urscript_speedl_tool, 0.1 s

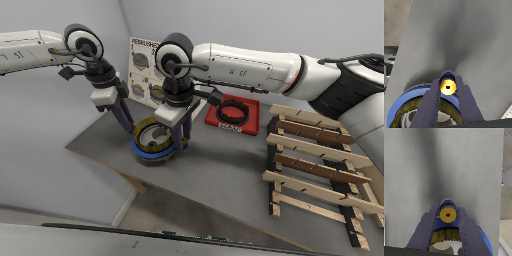R -29 348 246, 0 100 0, -52 0 -85, 36. L -233 348 320, 0 100 0, -17 0 98, 27. Base. Head 5 49. Camera 446, 0 76 66, 100 0 0

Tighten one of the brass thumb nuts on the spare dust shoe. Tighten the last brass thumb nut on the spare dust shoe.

speedl(in_tool([0.000, 0.000, 0.000, 0.00, 0.00, -0.03]), a=5) # right
rq_move(251) # right
speedl(in_tool([0.000, 0.000, 0.000, 0.02, 0.00, -0.03]), a=5) # left
rq_move(255) # left
set_base([0.000, 0.000, 0.00])
set_head([0.00, 0.00])
